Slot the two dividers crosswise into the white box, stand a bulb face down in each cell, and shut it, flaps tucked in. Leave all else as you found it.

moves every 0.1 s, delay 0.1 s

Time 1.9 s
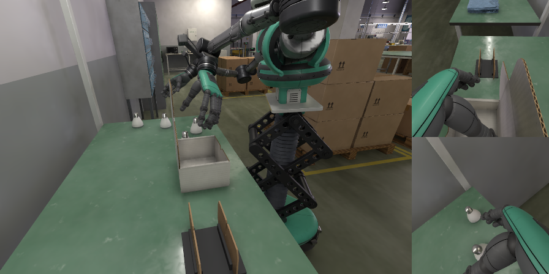C526 R452562511466555424420526554096t515488623i521606624m504606625r487607622l472604602e561552575 L490552383450585481447488584096t515512623i521394624m504394625r487393622l472396602e546488349

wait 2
Li501500500r500511501l500502501
Li502500500m501500500r500542494l502524507
Li502500500m502500500r502563467l506554496
Lr503551448l507561468
Ll505539455
Ll501511465
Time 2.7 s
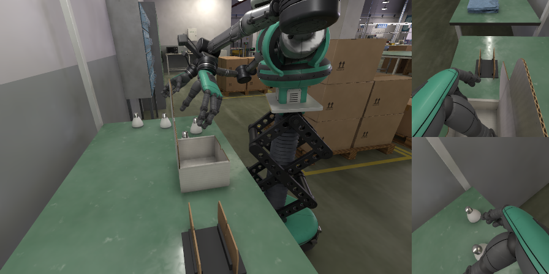C526 R452562511466555424420526554096t515488623i521606624m504606625r487607622l472604602e561552575 L490552383450585481447488584096t515512623i523395624m506394625r489456591l477450598e546488349

Ll500499483
Lr500500495
Ll501500497
Ri501500500r500489501l500498501
Ri502500500m501500500r500458494l502476507
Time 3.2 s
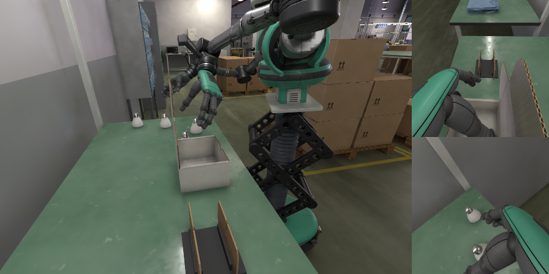C526 R452562511466555424420526554096t515488623i521606624m504606625r487607622l472604602e561552575 L490552383450585481447488584096t515512623i523394624m506394625r490460567l479461560e546488349

Ri502500500m502500500r502437467l506446496
Rm502500500r503449447l507439468
Rr502476456l505461455
Rr501496479l501489465
Rl500501483
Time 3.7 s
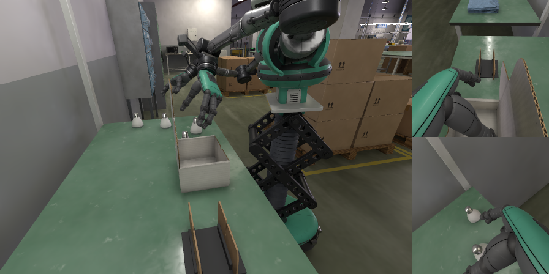C526 R452562511466555424420526554096t515488623i523606624m506606625r490540574l479538577e561552575 L490552383450585481447488584096t515512623i523394624m506394625r490460567l479461560e546488349

Ri501498501r500501495 Li501502501
R498500498499500502500t500506501i500491501m500494500r500501496l501500497 L500498502502501499500t500494501i500509501m500506500
R496501495497500504500t500511501i500486501m500488500 L499496505505502498500t500489501i500514501m500512500e504499499
R493503492495500507500t500511501i500488500m500488500 L498494509509504497500t500489501i500512500m500512500e507497499
R490505489493499511500t500512500i500490500m500488500 L496491513512506495500t500488500i500510500m500512500e509496498
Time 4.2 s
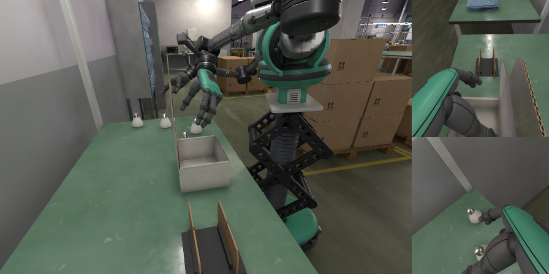C526 R451562509465553423419525553090t515494624i523596626m506600625r490540566l479539560e561553574 L490551384452586484448486584090t515506624i523404626m506400625r490460567l479461560e547488349

R488505486491499513500t500513500i500489500m500488500 L496490515514507494500t500487500i500511500m500512500e509495499
R486506486491499513500t500513500i500489500m500488500 L495489516515507494500t500488500i500511500m500512500e508493500
R486505486491499513500t500513500i500489500m500488500 L495489518516507494500t500487500i500511500m500512500e506491502
R486505485491499513500t500511500i500488500m500488500 L495489519516506493500t500489500i500512500m500512500e503494501
R485506485492498513500t500510500i500495500m500489500 L494488520516506493500t500490500i500505500m500511500
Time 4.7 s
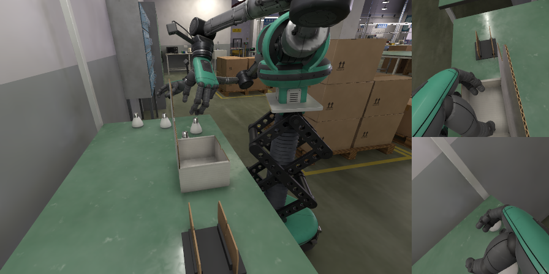C526 R444564502457532415414513548053t515513624i523579626m506581625r490540566l479539560e562560567 L488546394461591512456470584053t515488624i523421626m506419625r490460567l479461560e551484349

R483505485493497513500t500503500i500495500m500495500 L493488522516506493500t500497500i500505500m501505500
R482504485493497513500t500502500m500497500 L493488525516505493500t500498500m501503500
R481502485494496513500t500499500i500498500 L493488527515505493500t500501500i500501500
R479498487497495510500t500505499i500497499m500496499r500500499l500500499 L492488529513502493500t500495499i500503499m500504499r500499499l500500499
R478493491501494507500t500502500i500499500m500499500 L492489530509499494500t500498500i500501500m500501500l500500499
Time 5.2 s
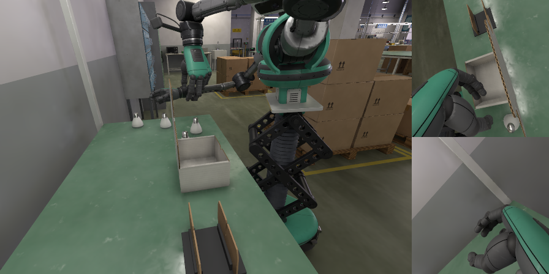C526 R434566493458510410409498542035t515520624i523571626m506571625r490540566l479539560e554560561 L486540407475588541458452577036t515480624i523429626m507429625r490460567l479461560e548481351

R480488498505495502500t500504500i500498500m500498500 L494492526503496496500t500497500i500502500m500501500
R484483504508496496500t500500501i500501500m500501500 L497496519497493499500t500493499i500503499m500503499r500500498l500500499
R487479507510498492500l500500501 L500500509491492502500t500499500i500499500m500499500r500500501l500500501
R490476508511499489500r500500501 L503503501487492504500r500500501l500500501e492485515
R492475508511500488500 L504505494485492505500t500503501
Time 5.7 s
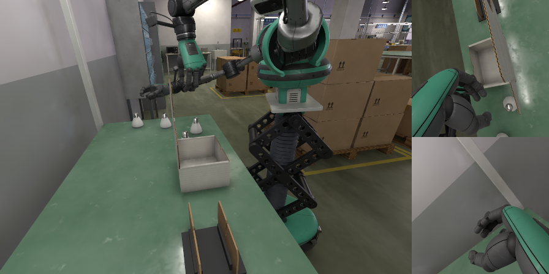C526 R425559493465518408406494535031t515523625i523570625m506570625r490540566l479539559e539541565 L483537419476588540450453573026t515474624i523432625m507432625r490460565l479461559e541468361

R492475510511502487500 L505506490484493505500
R492476509509503487500 L507507486484494505500
R492474510508505487500e489442496 L508508483484495506500
R492472510508506488500e493459494 L509509479483496507500
R492472508507506488500 L510510476483498507500
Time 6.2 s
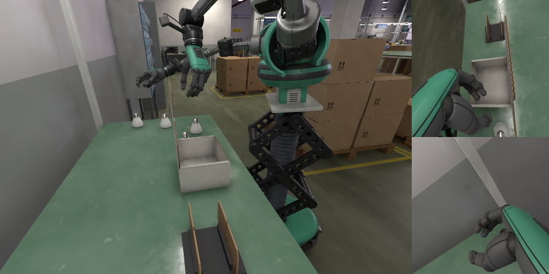C526 R420546499467540415409510540032t515523625i523570625m506570625r490540566l479539560e532509568 L486541412464593510444470577032t515477625i523430625m507430625r490460566l479461560e539461368

R491473507505506489500 L511510474484499507500e500502498
R492475506504507489500 L512510473485500506500e499510490
R493478504503506491500 L510509476488501505500e501508492
R494483503501505494500 L508507481491501504500
R497490502500503497500 L505504488494501503500
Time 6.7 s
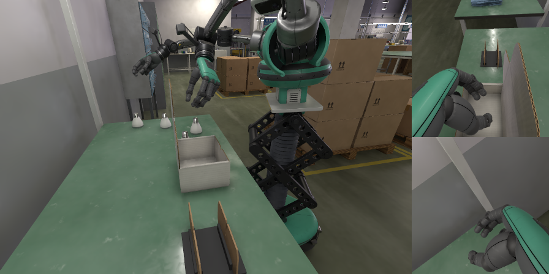C526 R416533504467554423418523552032t515523625i523570625m506570625r490540566l479539560e530497564 L490546397453587485446485583032t515477625i523430625m507430625r490459566l479461560e540462367

hold
hold
hold
hold
B499501503
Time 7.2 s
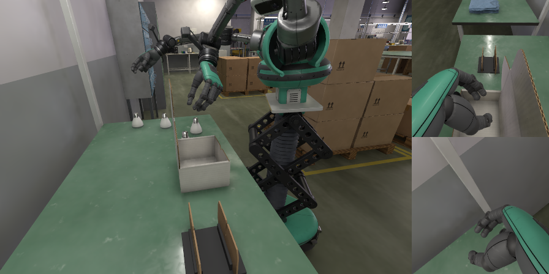C526 R415530504466555423420526554032t515523625i523570625m506570625r490540566l479539560e529496563 L492547394450585481447488584032t515477625i523430625m507430625r490459566l479461560e541462367

B498505512
B496509524
R500499497501500500500 B493514536
B490518547
B488522556
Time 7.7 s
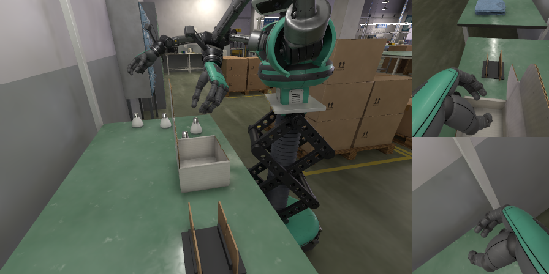C526 R414531490471555421416526548032t515523625i523570625m506570625r490540566l479539560e524496555 L497547385452585477442489581032t515477625i523430625m507430625r490459566l479461560e548462360

B487524564
B486526570
B485528575
B484529577
B483529578
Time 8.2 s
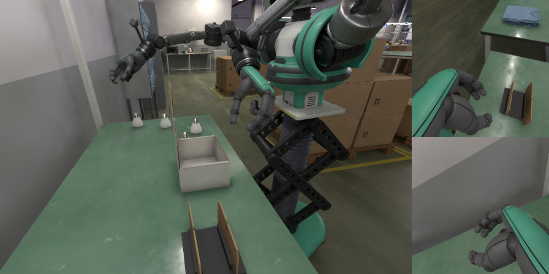C526 R420531432491555417407525527032t515523625i523570625m506570625r490540566l479539560e511496522 L526547350459585466424488564032t515477625i523430625m507430625r490459566l479461560e581462339

B484528577
B485527573
B486525568
B487523561
B490520552
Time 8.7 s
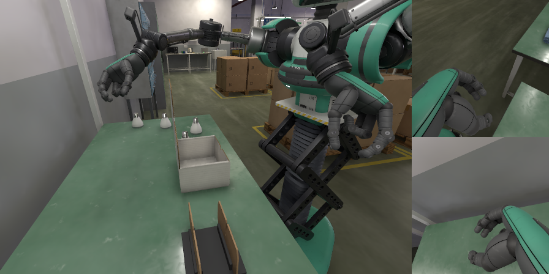C526 R444530370514555418403525500032t515523625i523570625m506570625r490540566l479539560e505496482 L568547321469585457409488541032t515477625i523430625m507430625r490459566l479461560e624462326

B492516542
B494512531
B496507519
hold
hold
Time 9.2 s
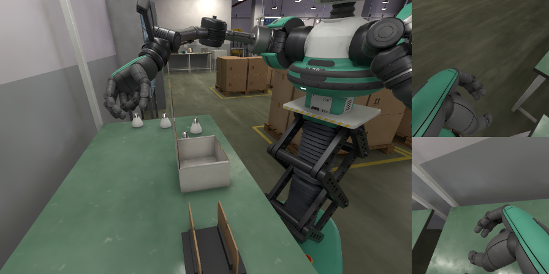C526 R462530342526555421404525486032t515523625i523570625m506570625r490540566l479539560e507496462 L592547311476585453405488527032t515477625i523430625m507430625r490459566l479461560e647462324

hold
hold
hold
hold
hold
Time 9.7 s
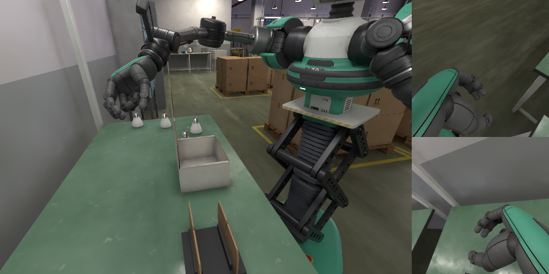C526 R462530342526555421404525486032t515523625i523570625m506570625r490540566l479539560e507496462 L592547312476585452405488527032t515477625i523430625m507430625r490459566l479461560e647462324

hold
R500500500
R504499496498501497500 L499502502503499501500
R508497491496502493500 L498505504506499502500
R512496486494502489500 L497508507509498504500
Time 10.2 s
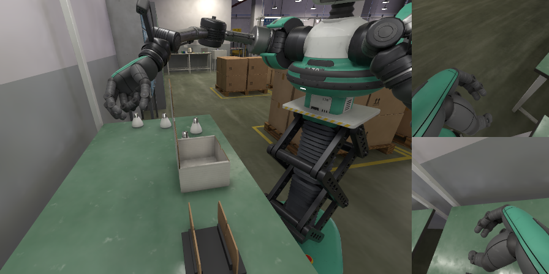C526 R462530342526554420405527487032t515523625i523570625m506570625r490540566l479539560e507496462 L592547312476585454404487527032t515477625i523430625m507430625r490459566l479461560e647462324

R515495483492503486500 L496510508511498505500
R516495482491503484500 L494510510513498505500
R516494482490503483500 L493509512513498505500
R516494483490504483500 L491509513513498506500
R515494483491504484500 L491509513514498507500
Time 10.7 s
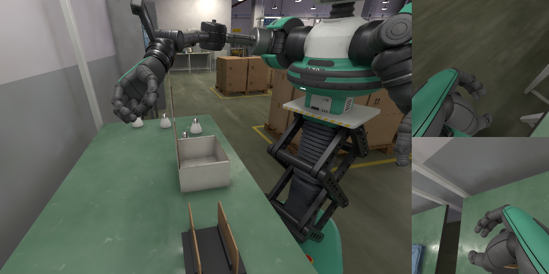C526 R470527332534533412414548485032t515523625i523570625m506570625r490540566l479539560e508500457 L589552318470591471405475519032t515477625i523430625m507430625r490459566l479461560e651468320

R515494483491504484500 L490507513514498508500
R515493483491504483500 L490506513514498508500
R514493485491504483500 L489504515514498508500
R513494486491504484500 L487503516514498508500
R511494486491504484500 L486502515513497509500
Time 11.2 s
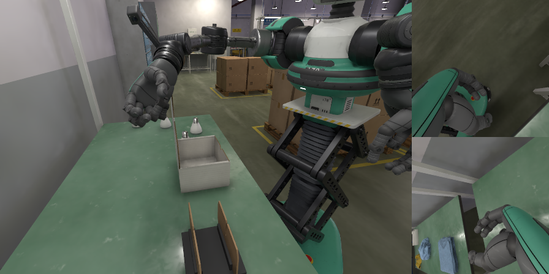C526 R478523323533507406431570481032t515523625i523570625m506570625r490540566l479539560e509503453 L583556326458591493409459507032t515477625i523430625m507430625r490459566l479461560e656476317

R511494486491503483500 L486501515513497509500
R511494487492504483500 L485499516514498510500
R510494488492504483500 L484497516514498510500
R510494489491504483500 L484495515514498510500
R508495490491505483500 L483494515514497511500
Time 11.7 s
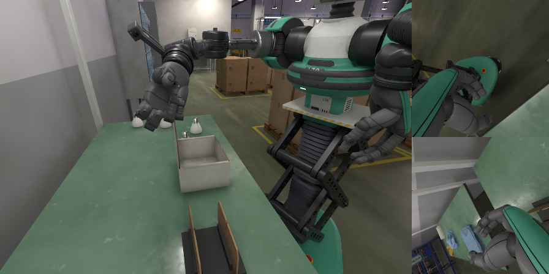C526 R484519315524483405453584473032t515523625i523570625m506570625r490540566l479539560e510507448 L574556335443582512418444490032t515477625i523430625m507430625r490459566l479461560e659484315

R508495490492504484500 L482493515513497511500
R507495491492504484500 L483491515513497511500
R506496492492505483500 L483489514513497512500
R506497492492505483500 L482487513513497512500
R506497493492504483500 L482485511513496512500
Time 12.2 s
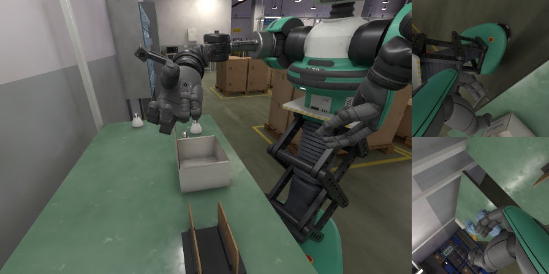C526 R487516310507462408478590462032t515523625i523570625m506570625r490540566l479539560e511508445 L564551344428564527431434470032t515477625i523430625m507430625r490459566l479461560e662491314

R504498494493504483500 L482484510514495512500
R503499494493505483500 L482483510513496513500
R503498495492505483500 L482481509513496513500
R503500496492505483500 L483480507513495512500
R502501496493505483500 L484479505513494512500
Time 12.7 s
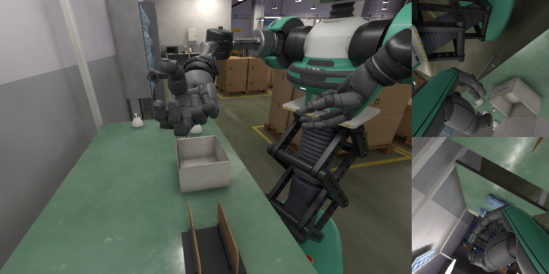C526 R488514307485450415502586449032t515523625i523570625m506570625r490540566l479539560e513505441 L554541349414538533450431449032t515477625i523430625m507430625r490459566l479461560e665497313

R501501497493505483500 L484478504513494513500
R501502498493505483500 L485477503513494513500
R501503498493505484500 L486476501512493512500
R500503499493506484500 L487476499512493511500
R499504500492506483500 L488476497513493511500
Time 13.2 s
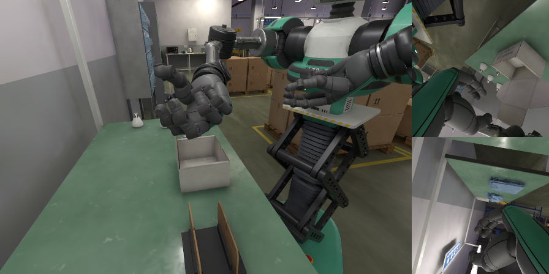C526 R488515305461447424522574437032t515523625i523570625m506570625r490540566l479539560e515505438 L545528351405511528472437428032t515477625i523430625m507430625r490459566l479461560e667502314

R500505500492505483500 L489476495513492511500
R499506501493505483500 L490476493513492511500
R499505502493506484500 L491476492513492511500
R499506502493506483500 L492477491513491510500
R500506502492506483500 L493478489513491509500
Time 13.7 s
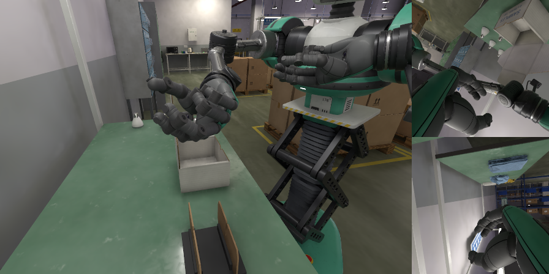C526 R486518306438453437535555424032t515523625i523570625m506570625r490540566l479539560e516509436 L539514347402487513495453412032t515477625i523430625m507430625r490459566l479461560e668505314

R500508503492506484500 L494479487513491509500
R499508504492506484500 L495480486513491508500
R499509505493506484500 L497482485513491507500
R499509505493507484500 L498483484513490507500
R500509505492507484500 L499485483514490506500
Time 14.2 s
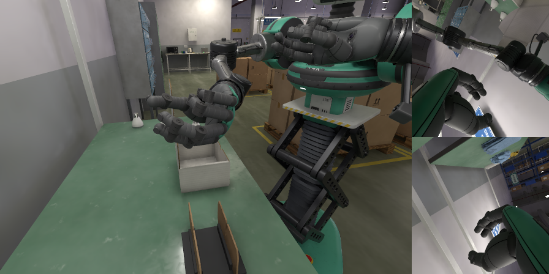C526 R485523308419467451540531414032t515523625i523570625m506570625r490540566l479539560e517515435 L536502339404472491516476404032t515477625i523430625m507430625r490459566l479461560e669508315

R500511505492506483500 L500487483514491505500
R500512506492507484500 L501490482514491504500
R500511506492507484500 L502492482514491503500e504512503
R500511507492507484500 L502495482514492502500e503514503
R500512507492507484500 L503497482514492502500e502519504
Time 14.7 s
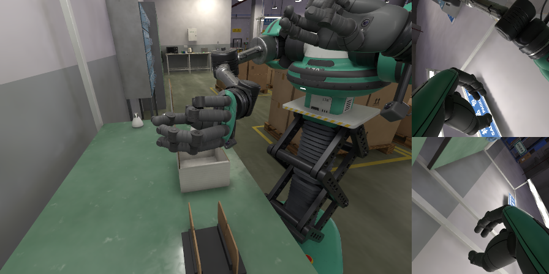C526 R485530311407488465535506406032t515523625i523570625m506570625r490540566l479539560e519522435 L536496329410470467533503406032t515477625i523430625m507430625r490459566l479461560e671513316

R501514507492507484500 L503499483514493501500
R501512507492508485500 L503501484514494500500
R502513508492508485500 L503504485514494499500
R502513508492507484500e502509499 L504505487514495498500e489560516
R502514508492507484500 L503507490514497498500e486556518
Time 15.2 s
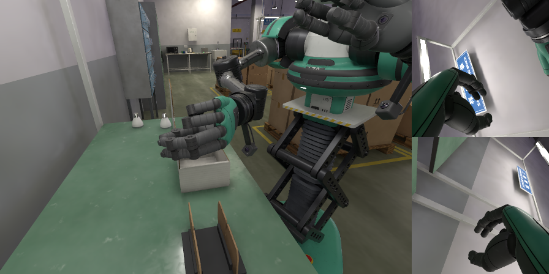C526 R485538316403511478520483403032t515523625i523570625m506570625r490540566l479539560e521529434 L537497319416481450545527415032t515477625i523430625m507430625r490459566l479461560e671529319

R502514508492508485500 L503508491514498497500e486546519
R503513508492509485500 L504509493513499497500e490532516
R503513508492508485500 L504510494513500497500e495520512
R504514508492508485500 L504513496513501496500e500511509
R504513508492508485500 L504511497512502496500
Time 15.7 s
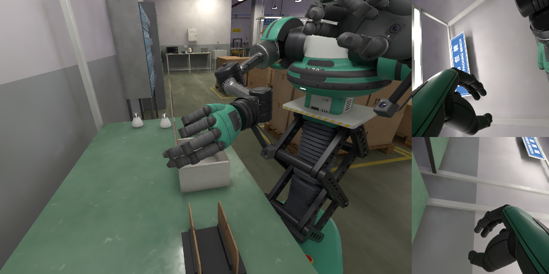C526 R487547320408537488499465406032t515523625i523570625m506570625r490540566l479539560e523535434 L539502314417499445549545425032t515477625i523430625m507430625r490459566l479461560e665550328

R505514508492509485500 L504512499512503496500
R505514507492509485500 L504513501511504497500
R505514507492509485500 L504512503510506497500
R505514507492509485500 L503512504510507497500
R506513507492509485500 L504511505509508498500
